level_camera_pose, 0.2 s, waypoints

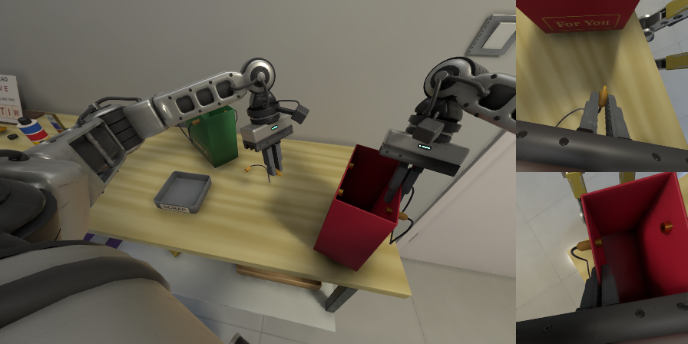R 263 305 249, -21 91 -35, -86 0 52, 3. L 41 331 362, 21 95 -23, -75 0 -66, 11. Base. Head 33 44. Camera 475, 0 69 72, 100 0 0
R566576312479591465414500552003 L510583340521595477425500434011 B500500500 E500500

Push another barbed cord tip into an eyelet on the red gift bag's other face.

R566576314485591462407500537000 L511582339522595479431500428000
